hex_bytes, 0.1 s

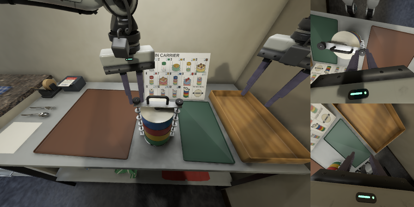R 339 228 260, 0 100 0, 60 0 -80, 60. L -69 252 275, 0 100 0, -96 0 -27, 27. Base. Head 0 45. Camera 502, 0 71 71, 100 0 0

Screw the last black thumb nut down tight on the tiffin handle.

80080080080080080088A800800800803803AC9D5C800800800800800
